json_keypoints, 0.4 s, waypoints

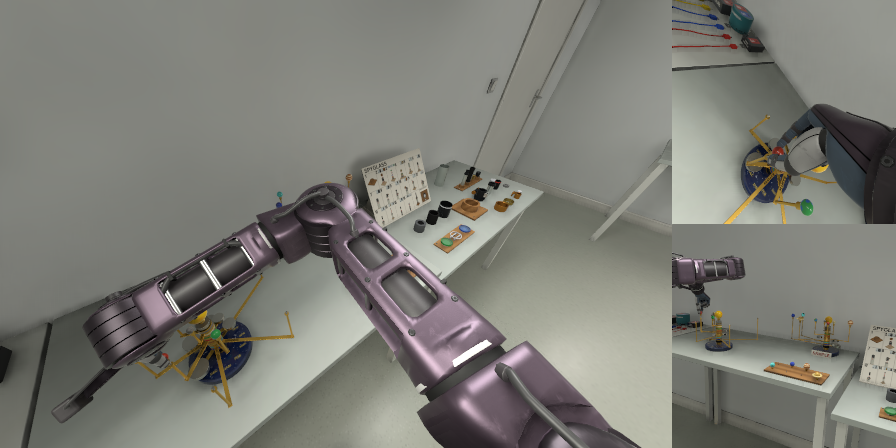R 402 190 206, -4 -3 -100, 83 55 -5, 5, tips 15 25 105, 13 49 105, 6 37 56, -8 35 50, -18 34 46. Base. Camera 131 -33 639, 72 -29 -63, -38 -93 0
{"arm": {"points": [407.2, 193.3, 325.5, 391.8, 182.9, 206.3, 412.9, 196.8, 205.1], "thumb": [14.5, 25.1, 104.8], "index": [13.2, 49.3, 105.5], "middle": [5.5, 36.7, 56.4], "ring": [-8.2, 35.3, 50.1], "little": [-18.3, 34.0, 45.6]}, "base": [0.0, 0.0, 0.000]}

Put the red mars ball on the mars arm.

{"arm": {"points": [406.7, 192.0, 322.0, 393.5, 183.1, 202.7, 410.1, 194.1, 201.7], "thumb": [14.4, 30.4, 103.5], "index": [14.3, 44.2, 104.4], "middle": [5.5, 36.6, 56.9], "ring": [-8.3, 34.9, 50.4], "little": [-18.1, 34.0, 45.6]}}
